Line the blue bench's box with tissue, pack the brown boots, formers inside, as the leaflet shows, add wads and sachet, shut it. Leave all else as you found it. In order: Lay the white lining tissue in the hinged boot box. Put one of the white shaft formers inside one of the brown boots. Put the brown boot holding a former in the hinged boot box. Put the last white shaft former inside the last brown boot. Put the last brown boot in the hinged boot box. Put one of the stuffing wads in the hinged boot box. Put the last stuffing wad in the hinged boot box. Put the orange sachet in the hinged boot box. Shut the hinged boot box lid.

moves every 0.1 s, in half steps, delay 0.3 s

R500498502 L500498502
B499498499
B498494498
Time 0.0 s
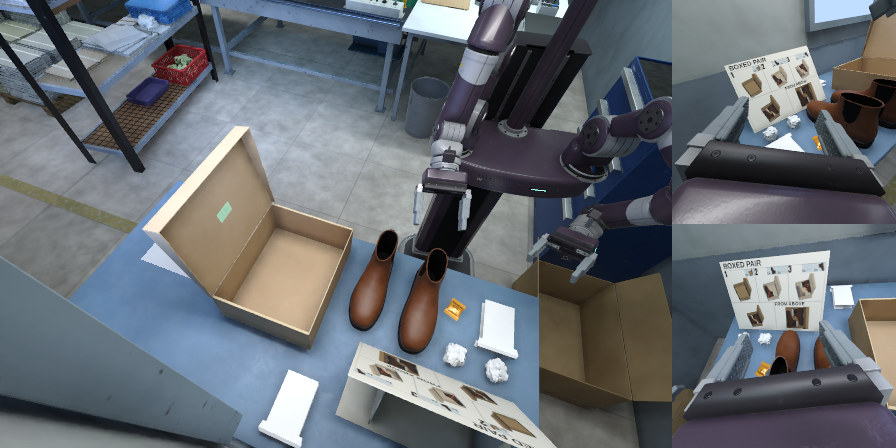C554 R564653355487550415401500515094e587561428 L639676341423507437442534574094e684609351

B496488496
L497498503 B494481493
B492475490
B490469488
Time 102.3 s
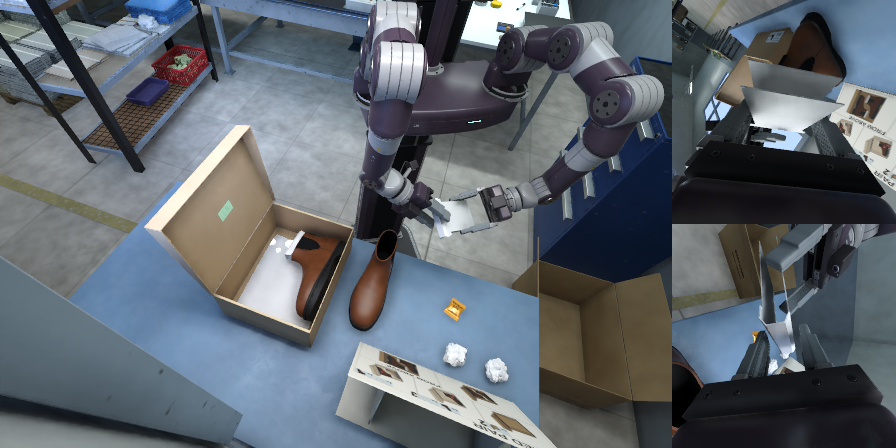C554 R575673374580557481553418479043e528571376 L590678382408537489526540412084e644588386

hold
R502500502500500500497
hold
R500498502500500500497
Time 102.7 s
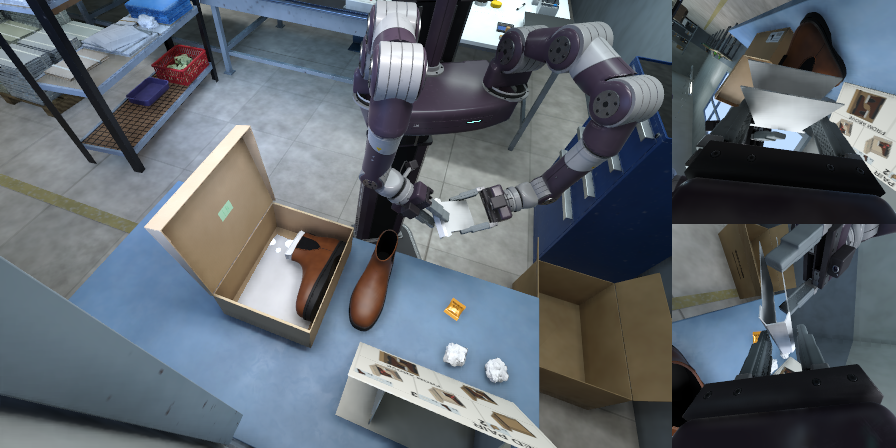C554 R575673374580557481553418479037e527571376 L590678382408537489526540412084e644588386

hold
R500498502500500500497
hold
R500498502500500500497
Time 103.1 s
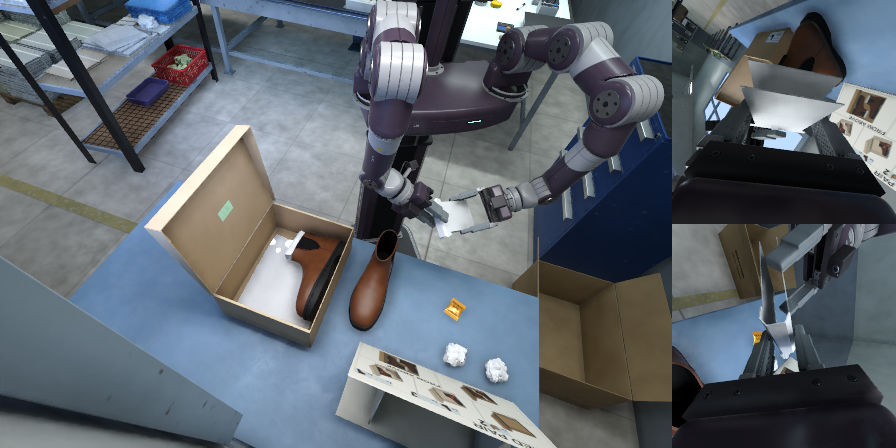C554 R575673374580557481553418479031e528571376 L590678382408537489526540412084e644588386

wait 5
L500498502500500500511
L502498502
L507496504
L520490504
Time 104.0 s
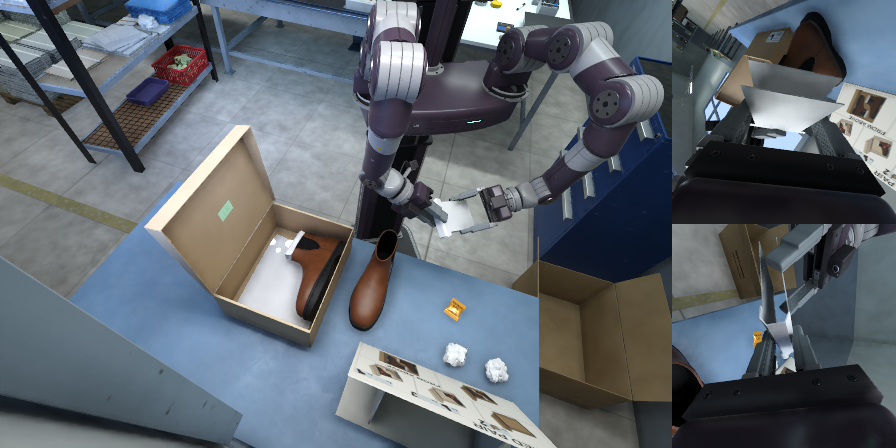C554 R575673374580557481553418478026e527571376 L590678382408537489526540412084e644588386

L543480508
R498498500499502504500 L563474510
R490496492497504516500 L559476509
R479494483492508527500 L543482508
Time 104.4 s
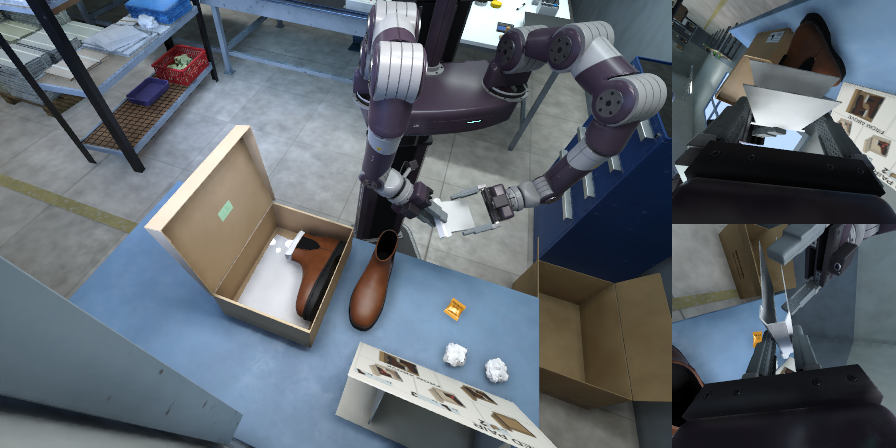C554 R575673374580557481553418478026e527571376 L593676382408537489527540412094e650586388

R464488476487512540500 L521490505
R449482470485516550500 L507496504
R444476467484516554500 L500498502
R442470465486518556500
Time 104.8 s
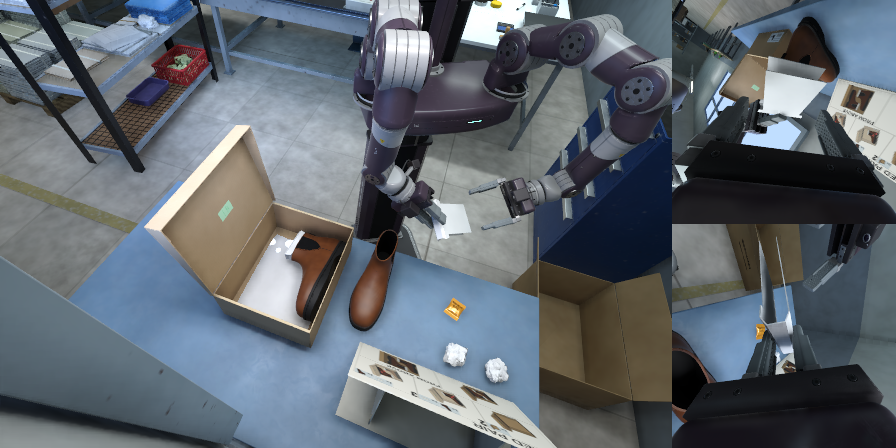C554 R571672371570567475564426479026e531562381 L604672384408537488527540412094e658582392

R442460465490518553500
R443452469493518550500
R443448481494518544500
R443450498500516537500
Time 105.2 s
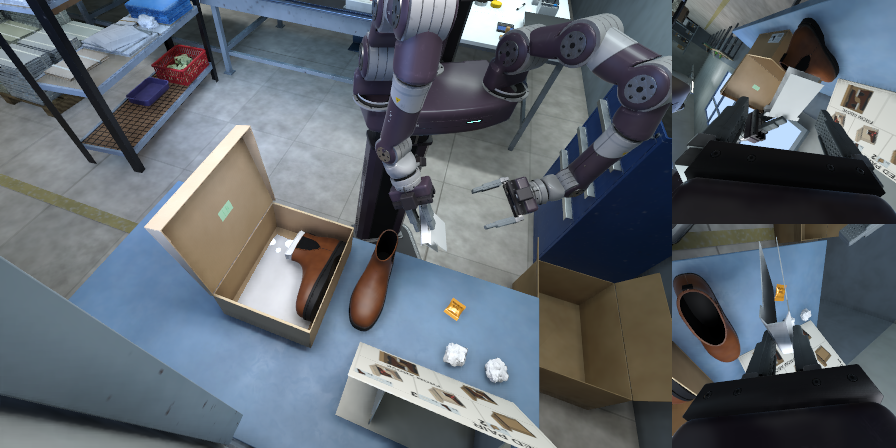C554 R559666364535585461585453476026e539546393 L605672384408537489526540412094e658582392

R442462514506514530500
R445478525507514526500
R455498527509510524500
R465512527514506521500
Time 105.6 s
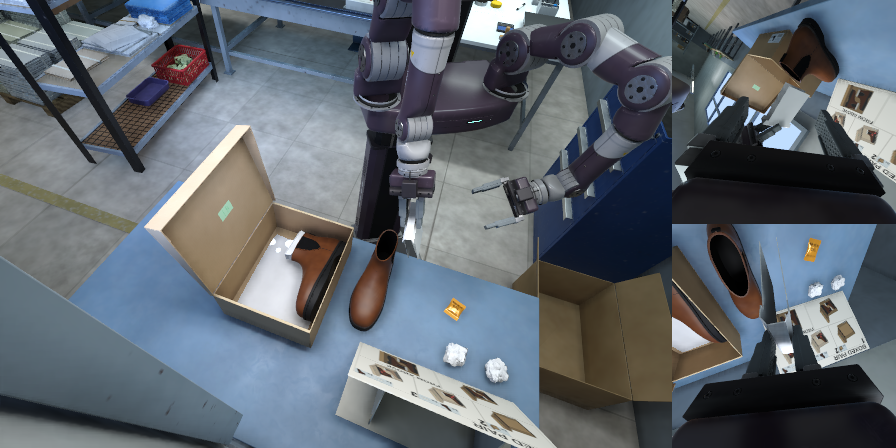C554 R547656361505590457592479466026e541536405 L605672384408537489526540412094e658582392

R479516520511504517500
R489512512506502510500
hold
R497500505
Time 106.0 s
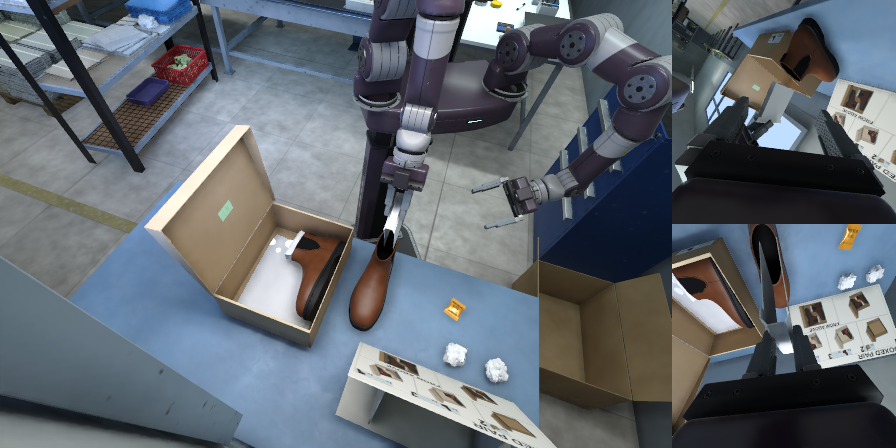C554 R539655365490592463592495460026e542535404 L605672384408537489526540412094e658582392

hold
hold
hold
hold
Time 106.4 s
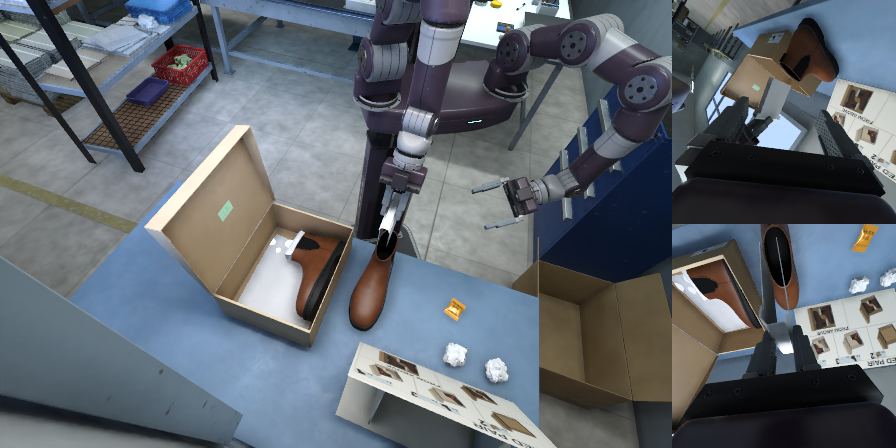C554 R538657367485593466591499459026e543536402 L605672384408537489526540412094e658582392

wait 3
R503506503
R509514504
R513522505498500500500
R513528505
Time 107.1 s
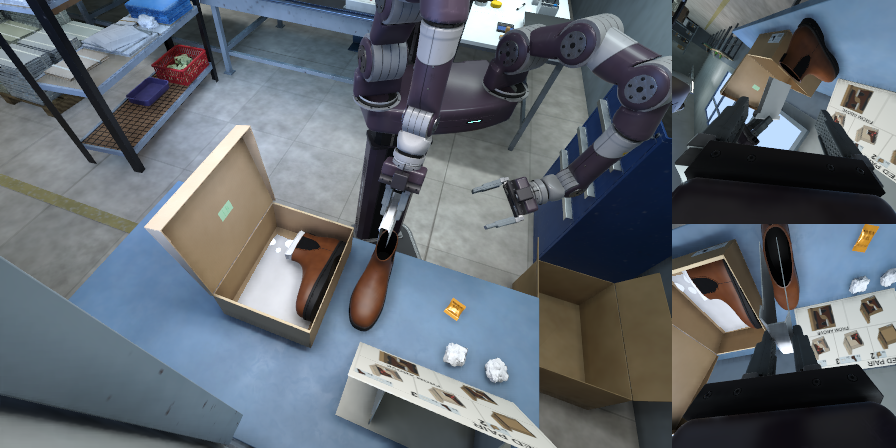C554 R538657367485593466591499459026e544536401 L605672384408537489526540412094e658582392

R508530502
R501528496498500500500
R495522495493500503500 L498500502
R497514497487500503500
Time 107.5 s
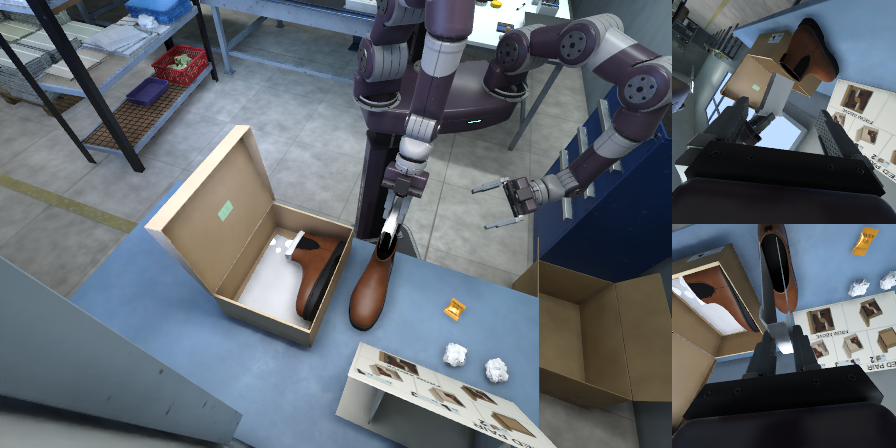C554 R541663367485593465591499459026e547542397 L605672384408537489526540412094e658582392

R501506506485498505500
R505500513482498506500
R507500516484500507500
R505504515487500505500 L500498502
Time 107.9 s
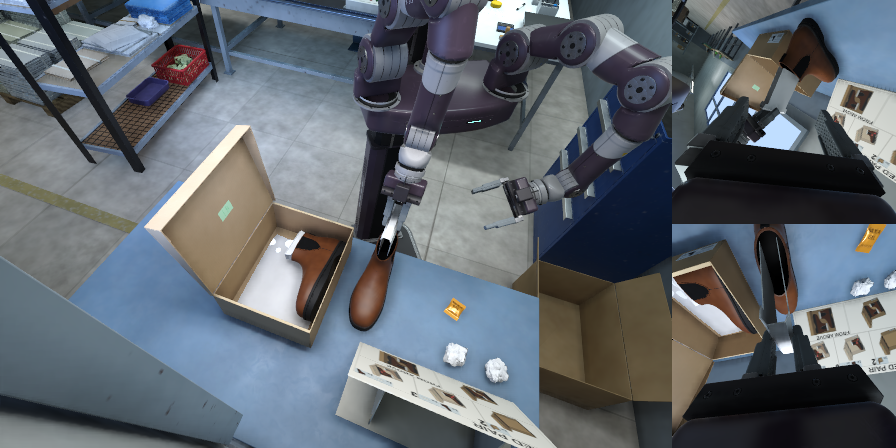C554 R541667366484591461591499459026e549546395 L605672384408537489526540412094e658582392

R503504513491500504500
R502502509493500503500
hold
hold
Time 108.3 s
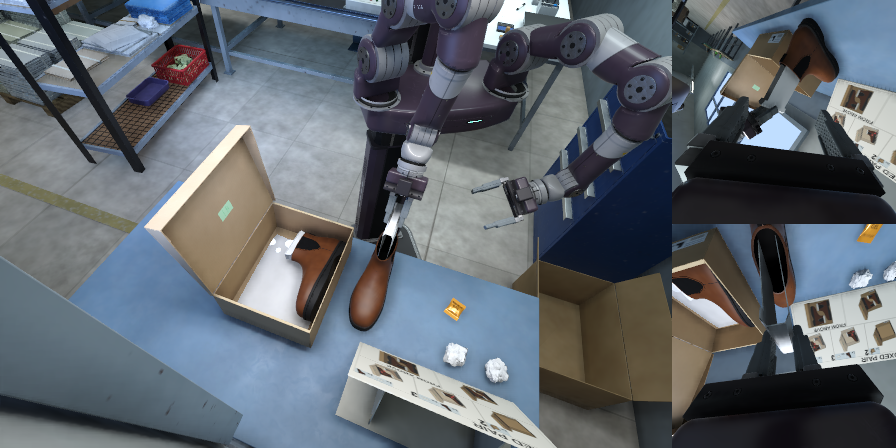C554 R542668369479584450592499460026e557551395 L605672384408537489526540412094e658582392

hold
R500508502
R499518504
R501532506498500500500
